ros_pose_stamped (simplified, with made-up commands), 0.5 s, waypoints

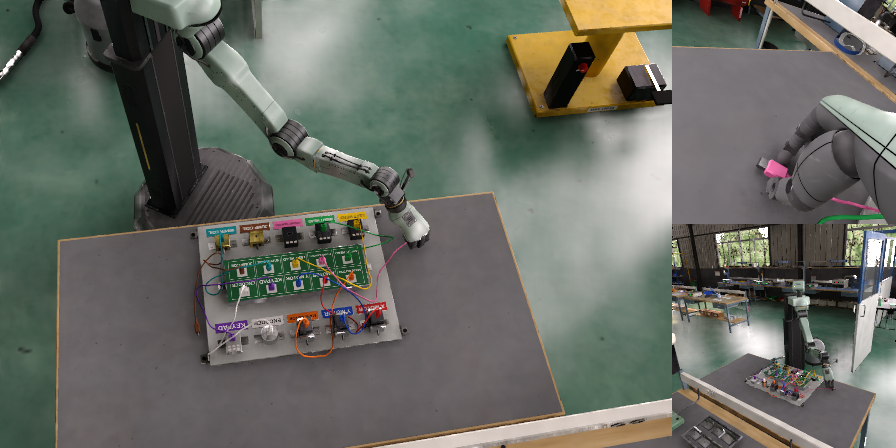R 862 -110 819, 8 16 -98, 90 -44 0, 10, tips 20 36 149, 21 77 150, 8 53 90, -13 48 80. Base. Camera 902 -1220 2754, -13 47 -87, 92 39 8
pose: {position: {x: 0.8624, y: -0.1102, z: 0.8191}, orientation: {x: -0.846, y: -0.526, z: -0.075, w: 0.046}}
gripper: {position: 0.0099}
thumb: {thumb_x: 0.0195, thumb_y: 0.0360, thumb_z: 0.1486}
index: {index_x: 0.0205, index_y: 0.0772, index_z: 0.1499}
middle: {middle_x: 0.0081, middle_y: 0.0527, middle_z: 0.0899}
ring: {ring_x: -0.0134, ring_y: 0.0480, ring_z: 0.0799}
base: {forward: 0.0000, left: 0.0000, turn_left: 0.000}

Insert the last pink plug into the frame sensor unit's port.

pose: {position: {x: 0.8625, y: -0.1102, z: 0.8189}, orientation: {x: -0.846, y: -0.526, z: -0.075, w: 0.046}}
gripper: {position: 0.0020}
thumb: {thumb_x: 0.0197, thumb_y: 0.0422, thumb_z: 0.1480}
index: {index_x: 0.0214, index_y: 0.0718, index_z: 0.1493}
middle: {middle_x: 0.0081, middle_y: 0.0527, middle_z: 0.0869}
ring: {ring_x: -0.0134, ring_y: 0.0490, ring_z: 0.0779}
